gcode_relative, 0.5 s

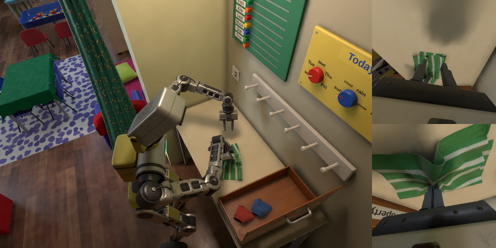R 445 142 45, 38 -2 -93, 6 100 0, 3. L 455 328 113, -3 -34 -94, 100 -8 0, 36. Base. Camera 288 -614 1284, -7 66 -75, 99 -4 -12

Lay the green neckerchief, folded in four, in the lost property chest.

T1 G91 G1 X12.4 Y-6.8 Z97.9 A0.4 B-1.5 C8.3 S5.8
